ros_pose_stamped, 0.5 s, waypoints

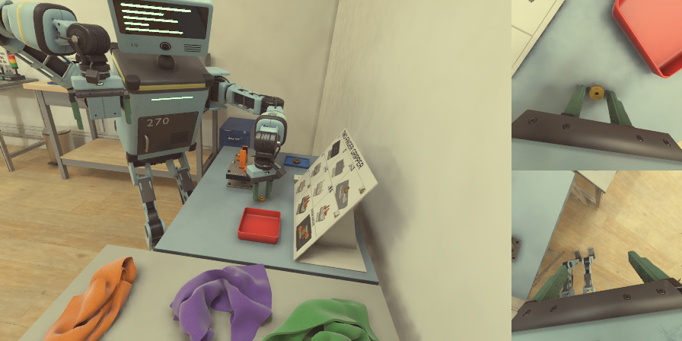R 408 -288 293, 0 0 -100, 0 -100 0, 110. L 614 136 23, 1 0 -100, -19 -98 0, 40. Base. Camera 1234 -396 531, -70 56 -45, 60 80 7
right_pose: {position: {x: 0.4076, y: -0.2880, z: 0.2930}, orientation: {x: -1.000, y: 0.000, z: -0.001, w: 0.000}}
right_gripper: {position: 0.1100}
left_pose: {position: {x: 0.6135, y: 0.1361, z: 0.0225}, orientation: {x: -0.995, y: 0.096, z: -0.002, w: 0.001}}
left_gripper: {position: 0.0398}
base: {forward: 0.0000, left: 0.0000, turn_left: 0.000}

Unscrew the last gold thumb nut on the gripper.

right_pose: {position: {x: 0.4074, y: -0.2880, z: 0.2932}, orientation: {x: -1.000, y: 0.000, z: -0.001, w: 0.000}}
left_pose: {position: {x: 0.5768, y: 0.1441, z: 0.1202}, orientation: {x: -0.986, y: 0.169, z: -0.001, w: -0.001}}
base: {forward: 0.0001, left: 0.0000, turn_left: 0.000}
